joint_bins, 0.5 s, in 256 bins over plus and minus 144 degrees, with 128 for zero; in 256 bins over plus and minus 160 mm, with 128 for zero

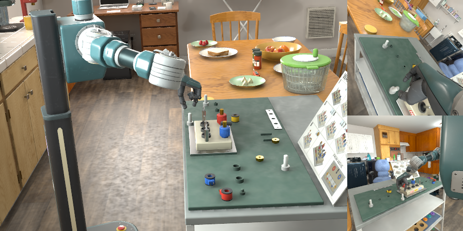R joints 80 67 -100 142 35 -69 77, 402 -138 898, 1 0 -100, 99 17 1, 14, tips 15 26 124, 15 67 126, 6 44 74, -10 40 66, -21 39 60. Torso joints 677. Base. Camera -216 -1800 1548, 29 88 -36, 94 -33 -5

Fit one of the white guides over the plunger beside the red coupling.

127 128 128 127 127 129 128 37 128 128 128 128 128 128 128 128 128 128 128 128 128 128 128 128 128 128 128
